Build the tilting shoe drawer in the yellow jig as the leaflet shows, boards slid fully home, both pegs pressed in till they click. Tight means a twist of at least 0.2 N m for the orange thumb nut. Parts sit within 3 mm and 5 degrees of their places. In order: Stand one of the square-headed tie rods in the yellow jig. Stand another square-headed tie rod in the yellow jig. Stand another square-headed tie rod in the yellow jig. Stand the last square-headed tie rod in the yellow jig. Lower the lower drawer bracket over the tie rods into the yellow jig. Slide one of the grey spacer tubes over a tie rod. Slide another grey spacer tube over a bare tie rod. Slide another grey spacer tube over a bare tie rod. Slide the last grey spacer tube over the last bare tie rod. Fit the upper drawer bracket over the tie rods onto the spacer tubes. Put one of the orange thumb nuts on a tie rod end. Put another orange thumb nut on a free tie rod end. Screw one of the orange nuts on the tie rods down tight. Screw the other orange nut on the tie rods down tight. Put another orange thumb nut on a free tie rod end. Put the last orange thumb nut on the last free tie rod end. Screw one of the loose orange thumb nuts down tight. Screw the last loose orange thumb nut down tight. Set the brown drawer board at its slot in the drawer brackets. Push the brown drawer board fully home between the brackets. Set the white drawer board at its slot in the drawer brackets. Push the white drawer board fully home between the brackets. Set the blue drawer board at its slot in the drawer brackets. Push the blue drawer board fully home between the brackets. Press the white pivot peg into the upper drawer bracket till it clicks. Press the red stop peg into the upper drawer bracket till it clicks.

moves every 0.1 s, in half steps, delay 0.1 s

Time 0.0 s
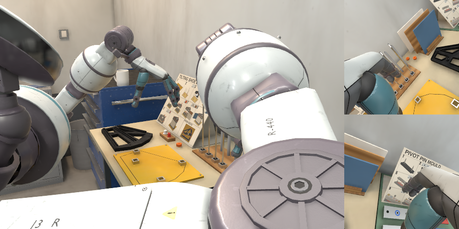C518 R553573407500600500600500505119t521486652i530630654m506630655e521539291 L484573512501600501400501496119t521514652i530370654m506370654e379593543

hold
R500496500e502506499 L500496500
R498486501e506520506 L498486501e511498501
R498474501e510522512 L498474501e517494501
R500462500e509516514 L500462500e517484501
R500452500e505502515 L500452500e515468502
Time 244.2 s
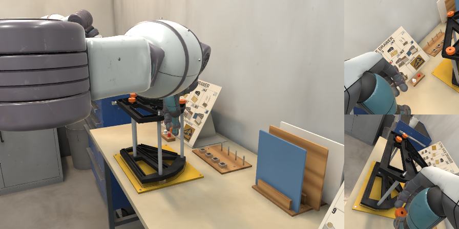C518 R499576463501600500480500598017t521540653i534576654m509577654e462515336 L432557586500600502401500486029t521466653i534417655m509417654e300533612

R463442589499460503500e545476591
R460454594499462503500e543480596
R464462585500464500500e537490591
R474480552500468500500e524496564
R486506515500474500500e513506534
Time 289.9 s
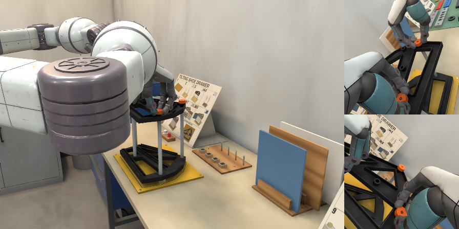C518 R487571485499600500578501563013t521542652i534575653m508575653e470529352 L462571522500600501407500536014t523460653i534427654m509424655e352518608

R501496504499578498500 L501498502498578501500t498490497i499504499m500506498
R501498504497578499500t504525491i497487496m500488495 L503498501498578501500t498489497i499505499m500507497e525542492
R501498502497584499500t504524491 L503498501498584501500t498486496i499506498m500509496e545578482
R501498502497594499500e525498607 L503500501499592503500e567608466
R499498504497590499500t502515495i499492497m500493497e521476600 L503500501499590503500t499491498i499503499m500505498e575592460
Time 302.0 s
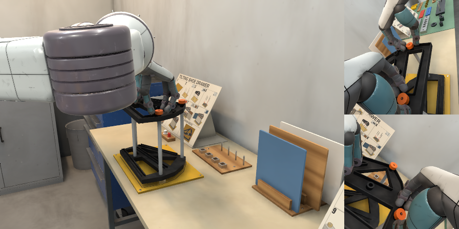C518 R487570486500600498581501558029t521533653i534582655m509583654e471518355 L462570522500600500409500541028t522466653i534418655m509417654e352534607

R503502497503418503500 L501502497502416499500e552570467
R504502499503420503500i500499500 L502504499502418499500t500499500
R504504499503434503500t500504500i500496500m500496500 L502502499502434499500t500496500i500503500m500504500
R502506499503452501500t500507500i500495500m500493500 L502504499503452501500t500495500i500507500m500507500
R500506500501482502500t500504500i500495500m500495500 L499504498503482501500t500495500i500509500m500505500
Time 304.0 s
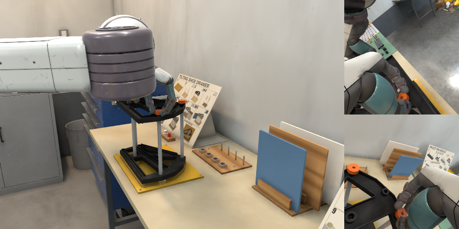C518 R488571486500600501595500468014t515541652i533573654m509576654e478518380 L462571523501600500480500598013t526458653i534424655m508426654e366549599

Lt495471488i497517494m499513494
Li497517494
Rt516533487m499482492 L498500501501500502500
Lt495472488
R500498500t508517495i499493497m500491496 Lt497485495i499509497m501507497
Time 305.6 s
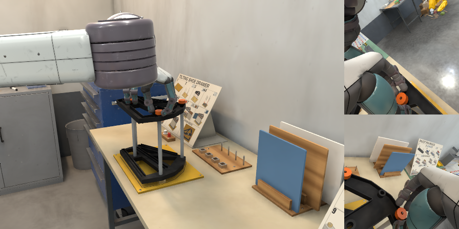C518 R487571486500600500591499458030t521533653i534583654m509583654e478515384 L462571523500600500490500600030t522467653i534417655m509415654e369549598

hold
hold
R500496500500490500500e497474490 L500496500500488500500m500499500
R500494500500474500500t501506499i500497499m500497498e493454471 L501494497500472500500t500494499i500503500m500502500
R499494498500442500500t501500501i500499500m500499500e487460437 L499492498500442500500t499500500i500501500m500500501
R497496497501414502500t501503500i500499500m500498500 L497496497500416500500t500495499i500503499m500502499
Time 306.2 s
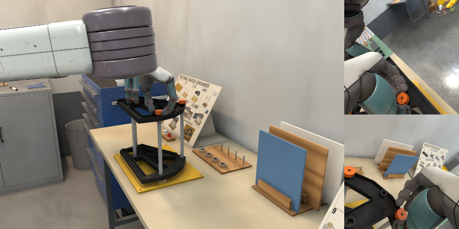C518 R488570486500600499595499469026t521535652i534582654m509581654e477511382 L462570523500600500478500598026t522464652i533419655m509418654e367548599

R498498494501402502500t500498501i500502501m500501501 L496498499499402498500t499502501i500499500m500500501
R501498496503404501500i500500501 L499498496501402497500
R501502497503406501500t500499500 L499500498501406497500m500500501e466502513
R503502497503406501500i500499500 L501502497499408498500
R503500497503408501500 L499502498499408498500
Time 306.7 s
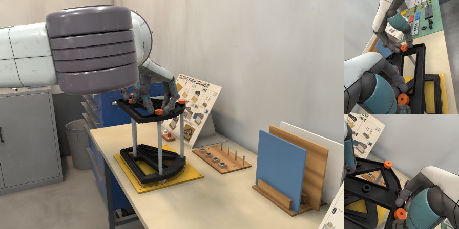C518 R487570485500600498588501548028t521534653i534582655m509582655e472512360 L462569522500600501414500551028t521466653i533418654m509418655e355546605

R502498499504412501500e475514441 L501498497501410497500
R502500499505416503500 L501498497501416497500
R504502499503420503500 L501500497502420499500
R504504499503430501500t500502500i500496500m500497500 L502506499502430499500t500496500i500503500m500504500
R503506501503448501500t500506500i500494500m500495500 L502506499502448499500t500494500i500506500m500506500
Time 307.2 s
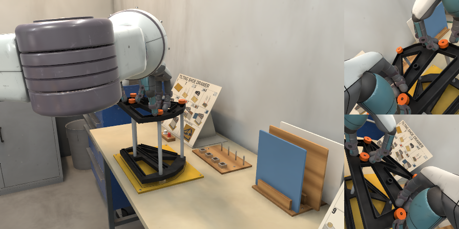C518 R487570485501600498533501594027t521534653i534582655m509582655e468515347 L462569522501600499402500481027t521466653i533418654m509418655e360547602

R500506500503472501500t500509500i500494500m500495500e500506500 L500506500503474501500t500494500i500505500m500506500
R500502500501502502500t500504500i500494500m500495500 L497502499503502501500t500498500i500505500m500506500
R498500501500530500500t500500499i500498500m500498500 L498500501503530501500t500501499i500505500m500501499
R499500503500554500500t501510497i499492498m500495498e500500500 L499502503500554500500t501494498i500502499m500504498
R499500503500570500500t503524492i498488495m499490495 L499502503500570500500t502480494i499506497m499509495e446482527
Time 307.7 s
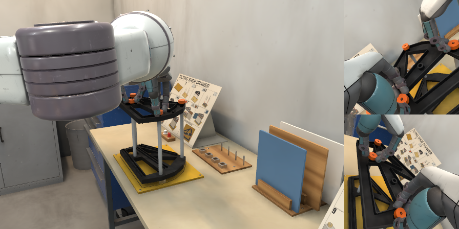C518 R487571485500600499529500596019t520537653i534576656m509576655e467516347 L462570522500600500403501477018t521463653i534425655m509424655e364548600

R499500503500580500500t506534487i497484493m499486493 L499500503498578501500t503469489i498512495m499514494
R499500503499586498500 L500498500498586501500t501467487i497515494m499516493e457482522
R499498503499590498500t510533488i497486495m499485493 L500500500497592499500i497517494
R501498502499592498500 L500498500497592499500t496469488m500514494
R503498501499594498500m499483493e531488585 L501500502496592501500t493471488m500513494
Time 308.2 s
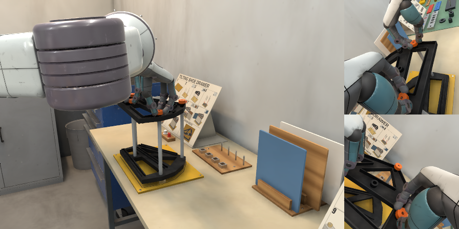C518 R487571486499600500584501554011t514542652i534571653m508576654e470515353 L462570523501600501411500546012t529458652i533423654m508427654e354545605

R503498501497596499500t516531488m500483492 L502500499498594501500t491473489m500511495
R503496501497598499500e530486608 L499500498498598501500t491472488i497519493
R503496501497600499500t520531488i497491496m499482491 L500500500500600500500t490472488e568524464
R503496501497584499500e517484595 L499500498501582502500t490472488
R503496501496558499500e509470568 L499500498501556502500
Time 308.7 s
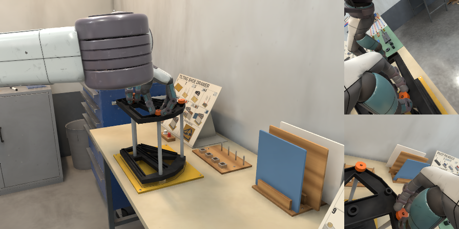C518 R487571486500600501597501476011t511542651i534568653m509577654e476514375 L462571523502600500472500596010t530456652i533421655m508430653e362548601

R501496497496532499500t522532488 L497498499501530502500t488473488i497521492m500507496
Rt525532488m499480491
Lt486473488
Re499488504 L497498499
Rt525533487 Lt484473489
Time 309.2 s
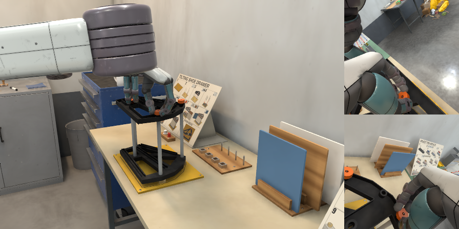C518 R487571486500600500591500459011t511542651i534568653m509578654e477510384 L462571523501600499489501599010t530456652i533421655m507431652e369550598

hold
Rt517522494i498494498m499486495 Lt493483494i499514496m501504498
Rt504505499i500498499m500496499 L497498499t498496498i500503499m500501499
Rt499500500i500501500m500500499 Lt500500499i500499500m500499500
Rt500500499m500501500 Lt499500500
Rt501500500i500502500 Lt499500500i499500500m500498500
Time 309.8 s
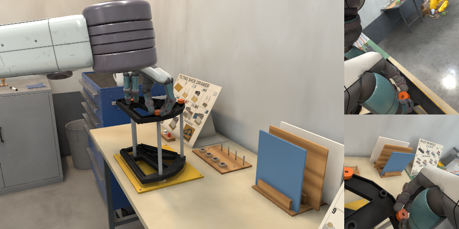C518 R487571486500600499591500459014t509540652i534569653m509579655e477509384 L462571523500600500490500599013t531458652i534419655m507430652e369550598

Rt502500500i500502500m500501500 Lt499500500i499500500
Rt503498500i500504500m500504500 Lt498503500i500497500m500495500
Rt507494501i500511501m500506500 Lt495507500i500495499m501489501
Rt511494501i500513501m500504500 Lt491509500m502486501
Rt511496501i500509501m500501499 Lt493506501i500499500m502488502
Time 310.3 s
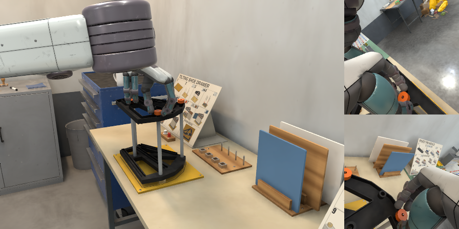C518 R487571486500600499591499458026t513534652i534577653m510584655e477509384 L462571523501600500490500600024t528463653i533415654m508422653e369549598

Rt506499501i500503501m500498500 Lt496502500i500502500m501497501
Rt502501501 Lt498500500i500503500m500502501
Lt499499500
Rt500501500
hold
hold
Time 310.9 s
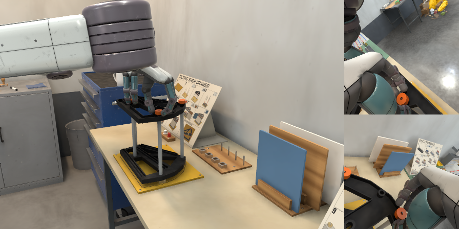C518 R487571486500600499591500458030t521533653i534583655m510582655e477509384 L462571523501600500490500600029t522467653i533417654m509417655e369549598

R501488502e502540499 L500488500e505516488
R501468502501500497500e499558498 L500468500501500497500e510530472
R502450499e493528498 L502450499e512526458
R501444497e487482498 L499446498e511510455
R497452499e482466497 L497454499e507500456
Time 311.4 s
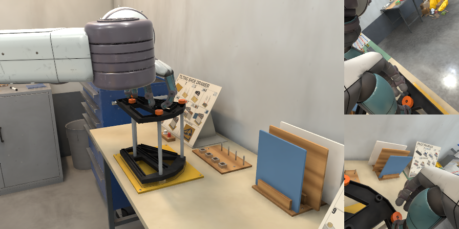C518 R488563486501600500591499458029t521533653i534583655m510582655e477515384 L463563523502600500490500599029t522467653i533417654m509417655e370553593

R496478499e485480498 L498478501e504506459
R498502501499500503500e492500500 L500502500501500502500e504522465
R503514501 L502514499e506524479
L503508501501500502500
L503494501
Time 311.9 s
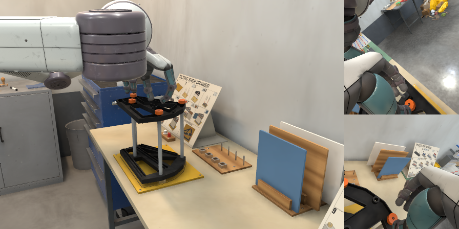C518 R487560486500600499591500458029t521533653i534583655m510582655e474512384 L462560523501600500490500599029t522467653i533417654m509417655e371557584

hold
hold
L484502497500496500500t500498500i500502500m500504500
R504500499t500502500i500498500m500498500 L470508493500490500500t500496500i500504500
R513502496500496500500t500505500i500495500m500496500e499480490 L449514491500482500500
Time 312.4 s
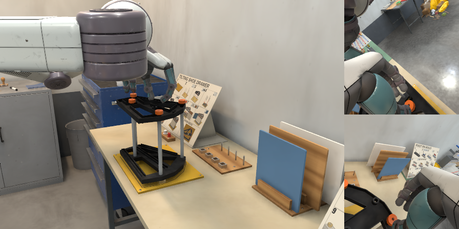C518 R488560486500600499591500458029t521533653i534583655m510582655e474512384 L460560522501600500488500599026t522466653i533418654m509419655e371557585

R527504492499492498500t501508498i499496499m499496498e497458478 L434516491500476500500t500494499m500503499
R548502485499488498500t500501500i500499500m500498500e494440466 L417518490498470501500t499500500m500501500
R565502480501484497500t500502500i500499500m500498500e491452459 L406522488498464501500t500497499i500502499m500502499
R586504475501480497500t501512497i499494499m500494498e491474450 L406522494498460501500t501487496i499507498m500507497
R600508471501476496500t500499500i500499500m499500500e490496447 L411520505500460500500t500499500i500499500m500501500
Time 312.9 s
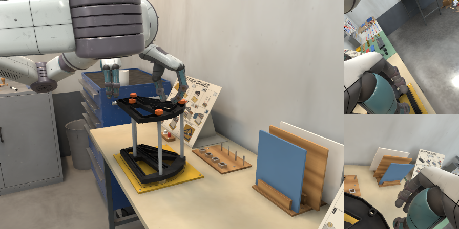C518 R498561483501600499594498467019t522539653i534579654m509578654e473502378 L442565520501600500464500593017t522460652i533422654m509423654e352562592

R609508468501474496500t499496501m500502501e490504447 L424514524500460500500t500494499i500502500m500503500
R613506467502474493500t499493502e489518445 L435508541498460501500t499508503i501497502m500495502
R611508467503474495500 L448502562498460501500
R612506469502472493500 L462494581500462500500
R614504469502472493500 L476488598501462502500t500503500
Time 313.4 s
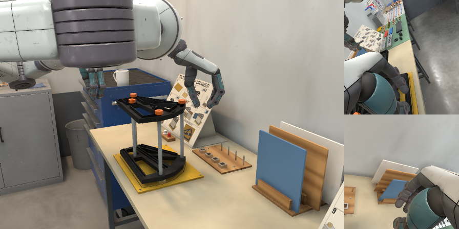C518 R526563476504600500599496488020t521538653i534578654m509578655e471504367 L425567529501600500434501575018t521461653i534422655m509422654e323560600

R614510469502472493500 L484488608499460503500
R614510469502474493500e494508481 L489484612500460500500
R614510469502474493500e496506489 L490484614502460499500
R612506469502472493500e498508494 L489484612502460499500
R611510467501472496500e501516502 L487486613500460500500
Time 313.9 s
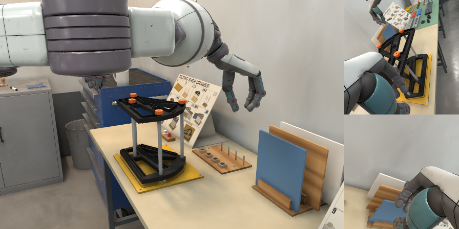C518 R554564469508600501599492512020t521538653i534578654m509578655e470506361 L421563556501600500412501548020t521462653i534422655m509422654e300547606

R611508467502472493500e506514513 L489484612500460500500
R614508469502474493500 L490482614502460499500
R610510470502474493500 L489484612502460499500
R603512474501476496500 L489482612502460499500
R584524482501482496500 L490484610500462500500
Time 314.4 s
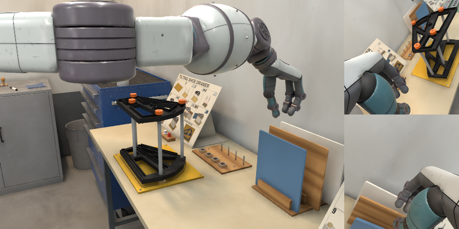C518 R582567462511599504593488535020t521538653i534578654m509578655e471510366 L417559584501600500401501516020t521462653i534422655m509422654e283532607

R565536492501488496500 L491484605502464499500
R540542500 L491488593502468499500
R522534504501498497500e503514522 L492488576502474499500
R509520503 L495492556502482499500
L495494539502486499500
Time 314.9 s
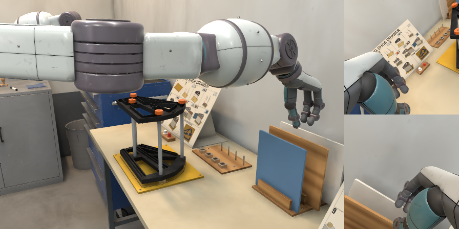C518 R594574461512599505590487542020t521538653i534578654m509578655e473516376 L415556608501600500401501488020t521462653i534422655m509422654e277522606

L496498520
R498500501
L500500500
hold
hold
R500516500
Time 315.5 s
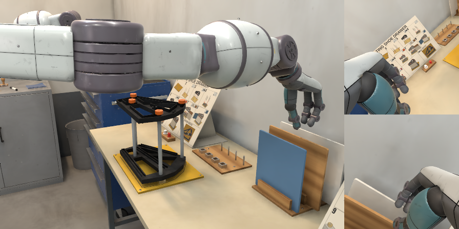C518 R594575461512599505590487541020t521538653i534578654m509578655e473516377 L414555612501600501401501484020t521462653i534422655m509422654e276521606

R502532499t500502500i500499500m500498500
R502546499500498500500t500503499m500498499
R503544501t501510498i499496499m500495498 L502500499
R503542501t500501500i500501500m500499500
R500536500t500505499i500498500m500498500
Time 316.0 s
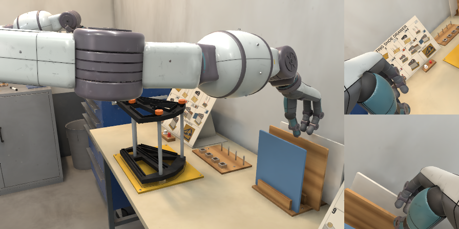C518 R594581461512599505590487542016t522540653i534577654m509576654e473520378 L414555612501600501401501484020t521462653i534422655m509422654e276521606

R499534498t499496501i500500501m500502501
R500528500
R500518500
hold
R500502500
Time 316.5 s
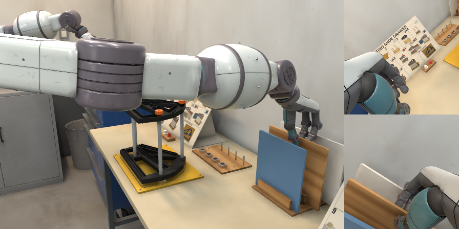C518 R594590461512599505590486542015t521541653i533576655m509576654e473524379 L414555612501600501401501484020t521462653i534422655m509422654e276521606

Rt500502500i500498500m500498500
Rt500505500i500494500m500495500
hold
Rt500504500i500494500m500495500
Rt500504500i500494500m500495500
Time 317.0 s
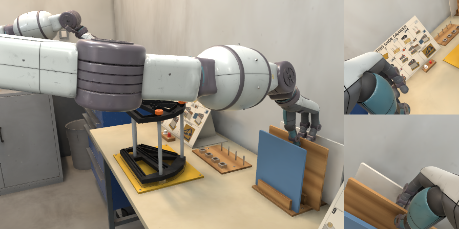C518 R594590461513599505590486542006t521545653i533571655m509572654e473524379 L414555612501600501401501484020t521462653i534422655m509422654e276521606

Rt500502500i500496500m500495500
Rt500501500i500497499m500499500
Rt501509497i499495498m499497498
Rt502517494i498492496m499494496
Rt503522491i498489495m499491495
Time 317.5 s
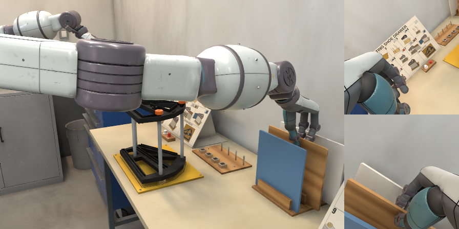C518 R594590461512599505590486542002t521546653i534568655m509568654e473524379 L414555612501600501401501484020t521462653i534422655m509422654e276521606

Rt502521492
Ri498488496
Rt502520493
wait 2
R500484500e501486497
R500466500e503478495
R500444500e502470493
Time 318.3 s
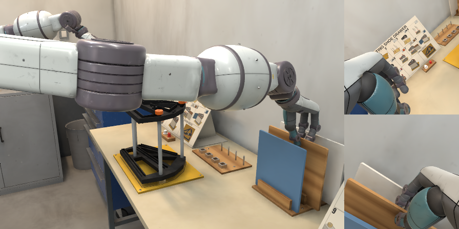C518 R594590461512599505590487542000t521547653i535567655m509568654e473523379 L414556612501600501401501484020t521462653i534422655m509422654e276521606

R497434499
R500426500
R500424500
R501414502
R500400500e501452497
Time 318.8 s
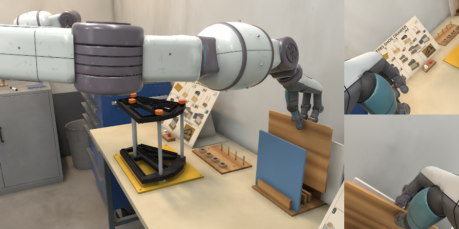C518 R594574461513599505590486542000t521546653i535566655m509568654e473516377 L414555612501600501401501484020t521462653i534422655m509422654e276521606

R500390500e500446500
R497386499e501446504
R498388501e500450508
R494388500e499450504
R472406496e492458475
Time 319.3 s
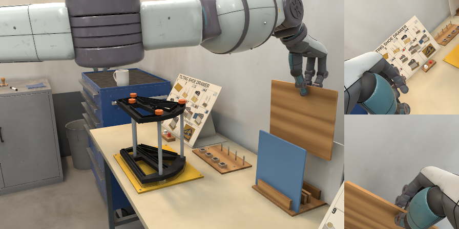C518 R594547461513599505590486542000t521546653i535566655m509568654e473504377 L414555612501600501401501484020t521462653i534422655m509422654e276521606

R443432491501498502500e486468442
R415478483501496502500e481488414
R401512479501496502500e473504400
R395536478501496502500e471514402
R396542482501496504500e467514408
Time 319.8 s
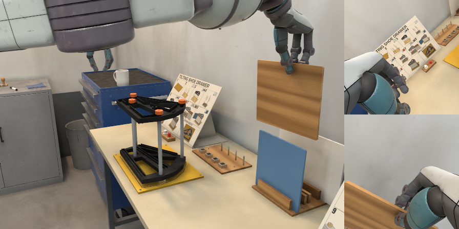C518 R579535458513599505589486544000t521546653i535566655m509568654e469498362 L414555612501600501401501484020t521462653i534422655m509422654e276521606

R397548486501496504500
R400552487501494504500
R402560489501494504500
R406566488502494506500
R411572490500492506500e471522448
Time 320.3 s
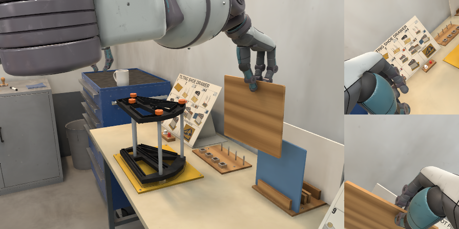C518 R554546454512599506587487547000t521546653i535566655m509568654e462503341 L414555612501600501401501484020t521462653i534422655m509422654e276521606

R416578493500492506500e473520454
R420582498501492504500e478522463
R424588499501492504500e478528465
R429584499501490504500
R435576499501490504500t503521492i496489495m499492496
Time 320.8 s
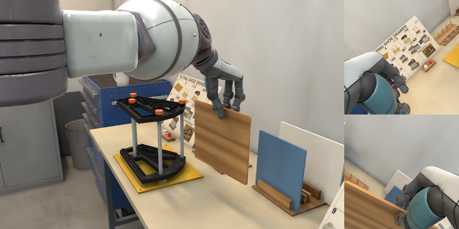C518 R533566452509599507585489552000t521546653i535566655m509568654e455509330 L414556612501600501401501484020t521462653i534422655m509422654e276521606

R444568507
R453554517501496504500
R468536525
R480524523
R490512514
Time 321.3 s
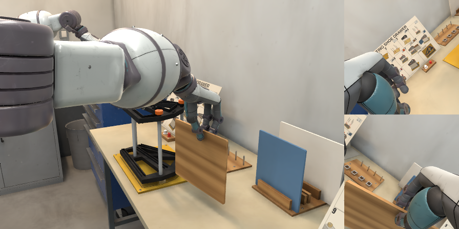C518 R520581455506599509582490556000t521547653i533567655m509568654e453515328 L414555612501600501401501484020t521462653i534422655m509422654e276521606

R495502506
hold
hold
hold
R496500508501504502500
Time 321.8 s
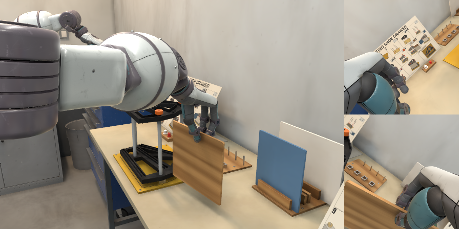C518 R519583456506599509582490557000t521547653i533567655m509568654e454516329 L414555611501600501401501484020t521462653i534422655m509422654e276521606

R492500515501506502500
R488500521501506502500e512494517
R489498518
R489496518
R487498519
